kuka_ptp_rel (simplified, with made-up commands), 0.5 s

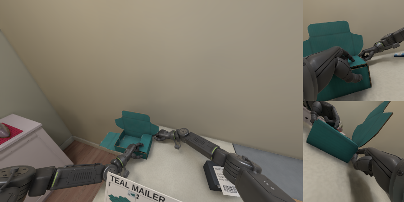R joints 45 32 -65 60 134 -37 -83, 582 -93 814, 11 49 -87, 47 74 48, 0, tips 28 66 79, 24 93 102, 5 34 54, -8 32 49, -19 31 46. L joints 60 41 -111 100 111 37 -12, 488 15 864, 28 -73 -62, -80 18 -57, 29, tips 12 -10 104, 13 -67 105, 5 -37 60, -8 -34 54, -18 -33 48. Torso joints 760. Base. Camera 142 -9 1450, 83 -8 -56, -10 -100 0

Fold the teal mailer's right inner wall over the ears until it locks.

R: PTP_REL {A1 0.03, A2 -0.06, A3 0.00, A4 -0.12, A5 0.01, A6 -0.05, A7 -0.02}
L: PTP_REL {A1 9.22, A2 -2.22, A3 -5.32, A4 4.56, A5 34.72, A6 -0.85, A7 -18.08}
L: GRIP(28.8)
L: SET_middle({middle_x 0.0, middle_y 0.1, middle_z 1.0})
